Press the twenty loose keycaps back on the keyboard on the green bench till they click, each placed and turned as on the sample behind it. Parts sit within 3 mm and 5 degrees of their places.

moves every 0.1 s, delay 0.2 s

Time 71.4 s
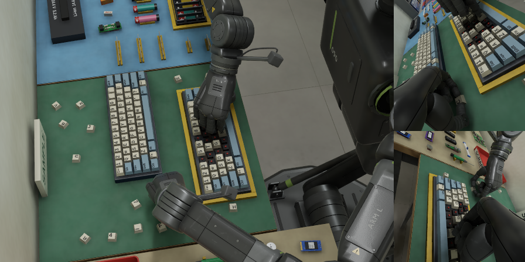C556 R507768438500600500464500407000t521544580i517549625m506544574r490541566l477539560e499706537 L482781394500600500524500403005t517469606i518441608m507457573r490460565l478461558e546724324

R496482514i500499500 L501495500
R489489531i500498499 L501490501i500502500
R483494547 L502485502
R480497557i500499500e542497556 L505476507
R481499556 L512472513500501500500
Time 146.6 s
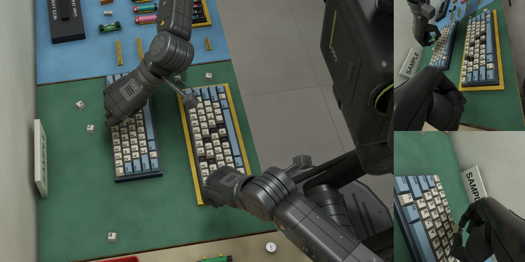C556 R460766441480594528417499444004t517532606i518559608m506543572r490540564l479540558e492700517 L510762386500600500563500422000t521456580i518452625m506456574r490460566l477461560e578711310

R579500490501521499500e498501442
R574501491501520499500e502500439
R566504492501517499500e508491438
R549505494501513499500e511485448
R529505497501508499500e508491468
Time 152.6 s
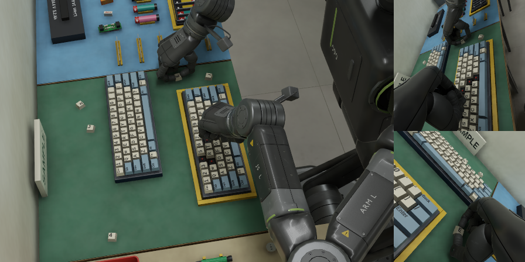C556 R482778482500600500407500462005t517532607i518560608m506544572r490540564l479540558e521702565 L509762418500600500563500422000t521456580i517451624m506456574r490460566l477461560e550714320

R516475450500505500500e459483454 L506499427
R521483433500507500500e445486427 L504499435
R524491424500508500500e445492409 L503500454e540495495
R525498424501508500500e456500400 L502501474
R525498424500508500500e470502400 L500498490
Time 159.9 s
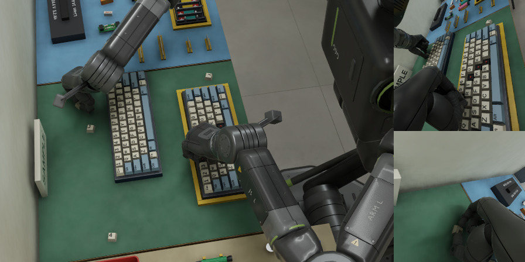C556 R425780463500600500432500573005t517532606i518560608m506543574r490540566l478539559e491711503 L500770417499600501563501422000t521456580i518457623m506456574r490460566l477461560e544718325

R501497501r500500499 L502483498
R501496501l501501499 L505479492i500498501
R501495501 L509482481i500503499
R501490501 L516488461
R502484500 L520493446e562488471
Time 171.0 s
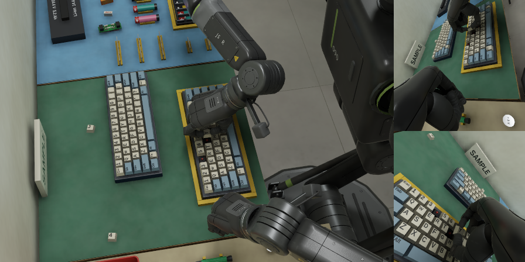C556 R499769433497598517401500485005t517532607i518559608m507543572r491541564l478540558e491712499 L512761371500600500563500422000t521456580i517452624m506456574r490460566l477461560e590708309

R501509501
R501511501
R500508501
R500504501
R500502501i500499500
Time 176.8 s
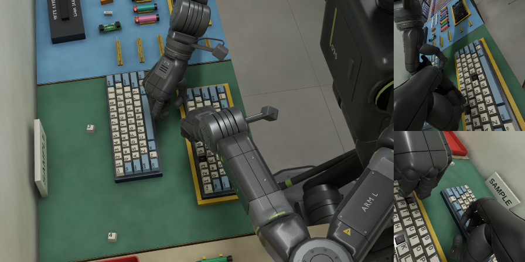C556 R477766439510599490425501434009t517530606i518564608m507543574r491540566l479539559e499706538 L502761414500600500540500408000t521456580i517452624m506456574r490460566l477461560e546712323

R472506436494524497500e484516432 L520499421500489500500e582493474
R471506436493524498500e490516429 L520499421500489500500
R471507436493525498500e497516427 L519499422499490499500
R472506437493524499500e504515426 L518499427499490499500
R472506438493524499500e511514424 L514499444499492500500
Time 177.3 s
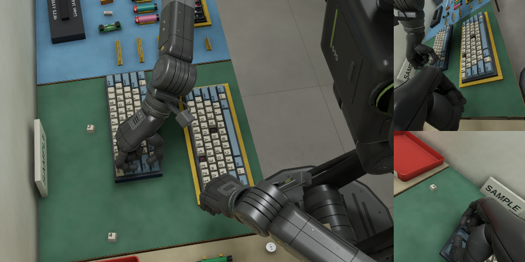C556 R462769405508597476405501470009t517530606i518564608m507543574r491540566l479539559e491713503 L511761373500600501556501417000t521456580i517453624m506456574r490460566l477461560e587708310

R475506443494522500500e517512427 L510499465500495500500
R481504458495517501500 L505499484
R488503475497511501500
R494500491
R498499499
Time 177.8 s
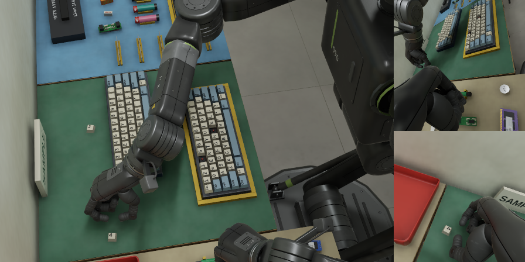C556 R450772379500594466400500501009t517530606i518564608m507543574r491540566l479539559e497718472 L515761355500600501563501422000t521456580i517453624m506456574r490460566l477461560e600707310

L500499502
hold
hold
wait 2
R500499503 L500499503
hold
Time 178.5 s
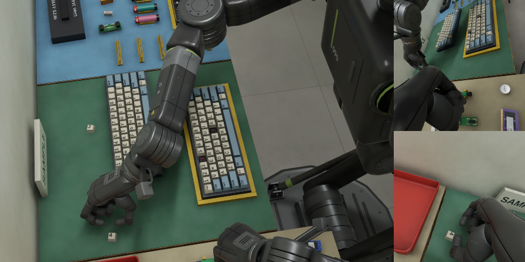C556 R450772379499594466400500503009t517530606i518564608m507543574r491540566l479539559e498718471 L515761356500600501563500422000t521456580i517453624m506456574r490460566l477461560e600707310

hold
hold
R501505498 L500498510
R501512496 L498498521
R502517495 L494499541
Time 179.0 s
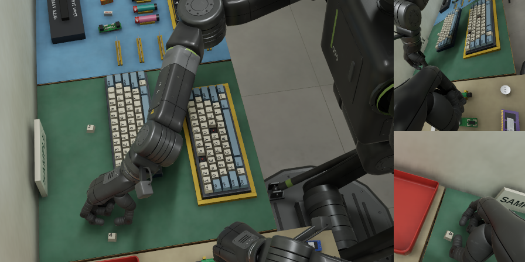C556 R449772379499594466400500503009t517530606i518564608m507543574r491540566l479539559e498719471 L514762356500600500563500422000t521456580i517453624m506456574r490460566l477461560e599707310

R501516496e508516491 L491499554
R500512496e508514492 L492499548
R500508498t500503500i500497500 L495498532
R501503499t500505500i500495500 L498499515
R502501499
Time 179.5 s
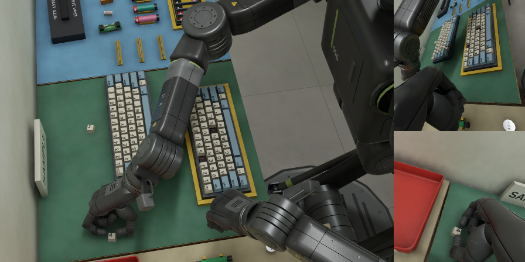C556 R449780376499594466400500503009t517530606i518564608m507543574r491540566l479539559e501725467 L511761376500600500563500422000t521456580i517453624m506456574r490460566l477461560e585709310

Ri501495500 L501499501
Rt500498500i500499499
Rm500500499r499500499l500500499
Rm500500498
R501498501t500501500i500499500r500501498
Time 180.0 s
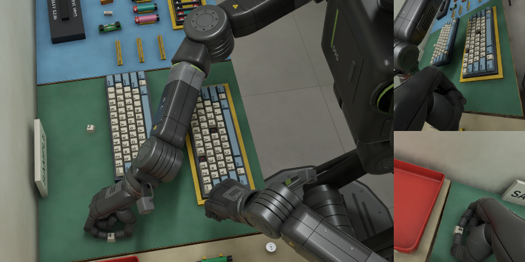C556 R449780376499594466400500503005t517532607i518560608m507543574r491540566l479539559e501725467 L511761379500600500563500422000t521456580i517453624m506456574r490460566l477461560e584709310

hold
R501496502l500501499
R500495502i500498499
R500490501
R501484502500499500500
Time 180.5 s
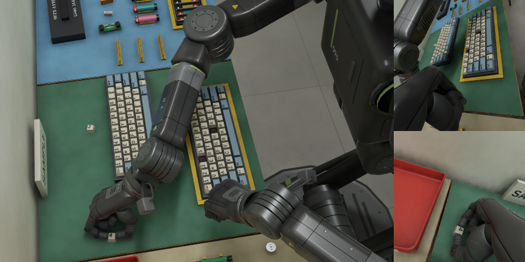C556 R449780376499594466400500503005t517532607i518560608m507543572r490541564l479539558e501725467 L511761378500600501563500422000t521456580i517453624m506456574r490460566l477461560e584709310

R506476506500494500500
R512471512500488500500
R523473524500474500500e480490549
R535479536500461500500e479492566
R542488544500452499500e484495571
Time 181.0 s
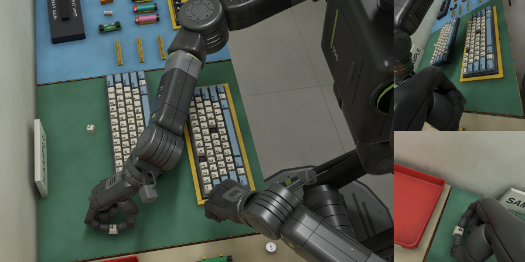C556 R453770379503594466400500491005t517532607i518560608m507543572r490541564l479540558e496720478 L511761378500600501563501422000t521456580i517453624m506456574r490460566l477461560e584709310

R545495544500449499500e492499563
R546499543500449499500
R546499542499450499500
R546499542499450499500
R546500542500449499500
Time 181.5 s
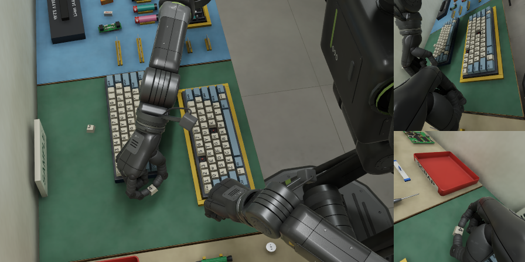C556 R475766400526594480439500421005t517532607i518560608m507543572r490541564l479540558e492720508 L511761379500600501563500422000t521456580i517453624m506456574r490460566l477461560e585709310

R542502538500454499500
R535504531500462499500
R523506520500475499500
R511506509500488499500
R503504503
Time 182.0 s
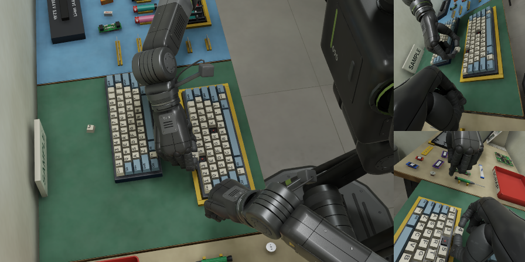C556 R495767418533594503510500400005t517532607i518560608m507543572r490541564l479540558e494727515 L511761378500600501563500422000t521456580i517453624m506456574r490460566l477461560e585709310

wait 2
R501499501
hold
R501501501
R501506501500499500500
R501509501
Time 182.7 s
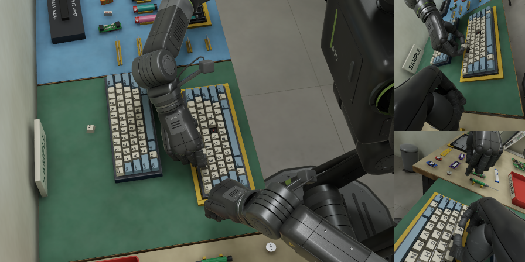C556 R497769419533594505516500401005t517532607i518560608m507543572r490541564l479540558e495728515 L511761378500600501563500422000t521456580i517453624m506456574r490460566l477461560e584709310

R500509501
R500506501
R501503501
R501501501i500499500
Rt500501500i500499500
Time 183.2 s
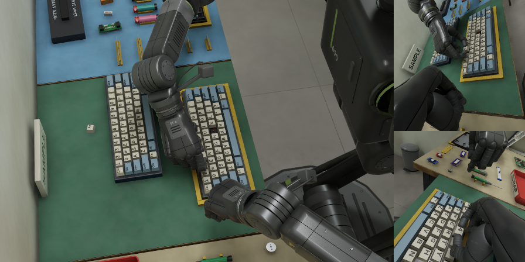C556 R497773419534594506516500401005t517532607i518560608m507543572r490541564l479540558e495730515 L511761378500600501563500422000t521456580i517453624m506456574r490460566l477461560e584709310

Rt500499500i500501500
Rt500498500i500502499
R501498501t500496501i500503500
R501496501t500496501i500504500e499495500
R500493501t500498500i500501500
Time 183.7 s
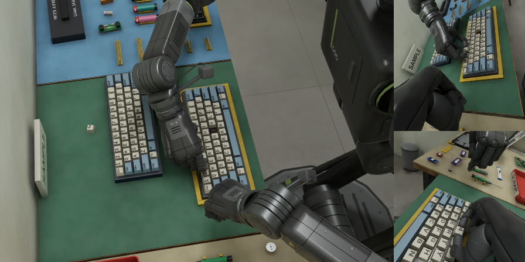C556 R497773419534594506516500401007t517531607i518561608m507543572r490541564l479540558e495730514 L511761378500600501563500422000t521456580i517453624m506456574r490460566l477461560e585709310

R499490502t500501499i500501500m500500501r500500501l500500501
R491488505500501501500t500502499r500500502
R476487510499503504500m500500502
R459488516499504506500l500499501 L499499506
R446490522499505508500 L495499515
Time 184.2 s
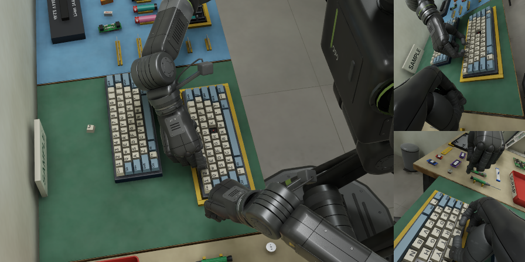C556 R494769420533594505516500401009t517529607i518564608m507543573r490541565l478540558e495727516 L511761378500600501563500422000t521456580i517453624m506456574r490460566l477461560e585709310

R438493525499506510500e499488509 L489499531
R436497526499507511500r500499500e499489507 L480499551
R435498525499507511500e499492503 L473499567
R436499525499507510500e498494497 L471499574
R437500524499507510500e498494493 L475498566
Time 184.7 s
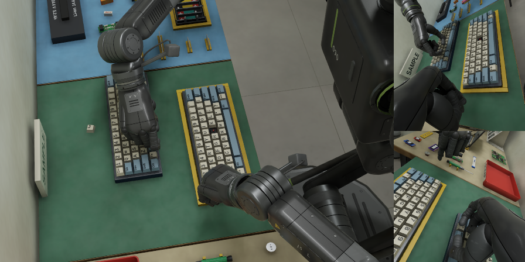C556 R465766432518598501505500400009t517530606i518564608m507543574r490540566l478539559e494722520 L505762393500600500563500422000t521456580i517453624m506456574r490460566l477461560e563712314

R440501523500507510500 L483498547
R450505520500506509500 L492499526
R467510513501504507500 L498499511
R482512507
R494507502500500502500
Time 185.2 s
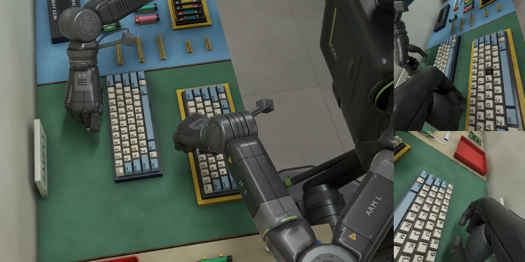C556 R435768444503600499494500400009t517530606i518564608m507543574r490540566l478539559e493721514 L496762418500600500563500422000t521456580i517453624m506456574r490460566l477461560e541714327

hold
R501499500
hold
R501499500 L501500500
R501505500 L500507500
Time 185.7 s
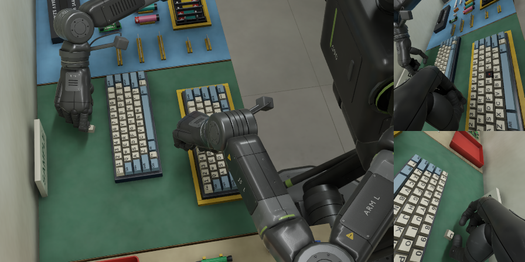C556 R432771445500600500493500400009t517530606i518564608m507543574r490540566l478539559e493721513 L496761419500600500563500422000t521456580i517453624m506456574r490460566l477461560e541714327

R501512500 L500515500
R501517500 L501517500
R500517500 L501514500
R501513500 L501512500
R501510501t500502500i500498500 L501513501e499504501
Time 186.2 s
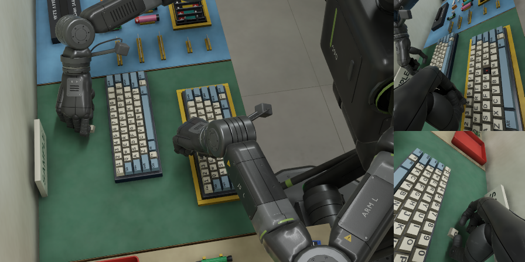C556 R431777444500600500493500400009t517530606i518564608m507543574r490540566l478539559e494725512 L496768418500600500563500422000t521456580i517453624m506456574r490460566l477461560e541717327

R501505501t500505500i500495500 L501514501i500499500
L503517500499500499500
R500500500i500495500 L504517499i499497501
Rt500498499i500499499 Li499493503
Rm500500499 L504509498t500499500i499492503
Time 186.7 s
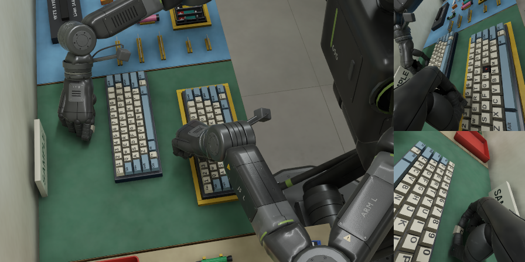C556 R432780445500600500493500400004t517533607i518561609m507543574r490540566l478539559e494726511 L495770419498600501563502422000t521457580i518457623m506456574r490460566l477461560e541718327

Rr500501499l501500499 L505500498
R500498500t500501500i500499500m500500498 L505492498
R501496500 L504484498i499493502
Rr500500499 L506479492i499498501
R502495501i500498499 L512481481i500502499
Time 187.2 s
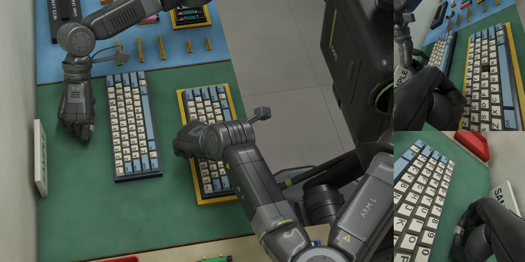C556 R431780444500600500493500400005t517532606i518560608m507543572r491541565l479539559e494726511 L496767418500600500563500422000t521456580i517450625m506456574r490460566l477461560e541716326

R501491501l500501499 L523487460
R502485500 L532492443
R508477499500495500500e498487504 L530497447
R518471499500488500500 L521499464
R536473499500474500500 L510499483
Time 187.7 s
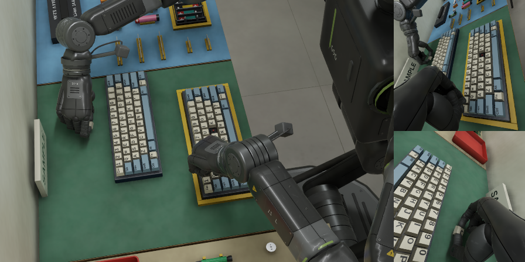C556 R432775444500600500495500400005t517532607i518560608m507543572r491541564l479540558e493724513 L506761398500600500563501422000t521456580i517452624m506456574r490460566l477461560e564712314

R555480499500461500500
R568488497500452500500
R572495496500449499500e501502499
R574499495501448499500e500502493
R576500495501447499500e499503488
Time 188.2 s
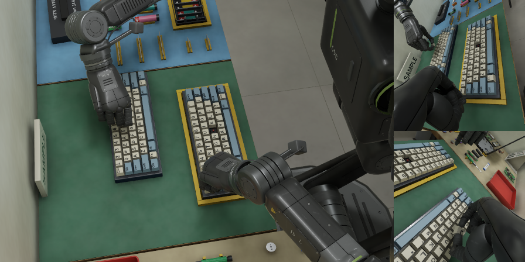C556 R459766442499600500557500418005t517532607i518560608m507543572r491541564l479540558e494722516 L508761393500600500563500422000t521456580i517452624m506456574r490460566l477461560e570711312

R574500496500447499500e499505484
R573500496500448499500e499505479 L501499501
R566502497500453499500e499505477
R556505497501461499500e499501478
R535506499501476499500e498496485
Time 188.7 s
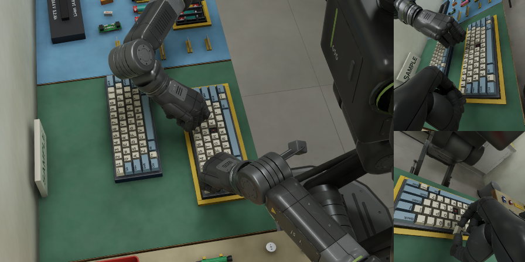C556 R495766439499600500600501493005t517532607i518560608m507543572r491541564l479540558e493724509 L509761393500600500563500422000t521456580i517452624m506456574r490460566l477461560e570711312

R516505500500489499500e498494492
R504504501500497499500e499497498
hold
hold
hold
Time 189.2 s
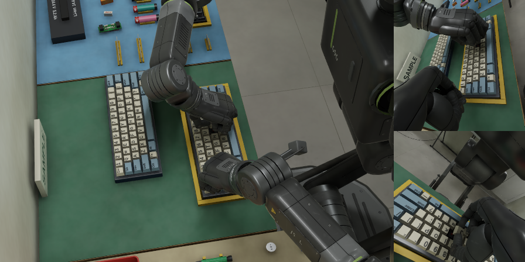C556 R503769438500600500599500516005t517532607i518560608m507543572r491541564l479540558e492722505 L509761393500600500563500422000t521456580i517452624m506456574r490460566l477461560e570711312

R501504501
R501509501500501500500
R501511502
R500508502
R500504501
R501502501i500499499
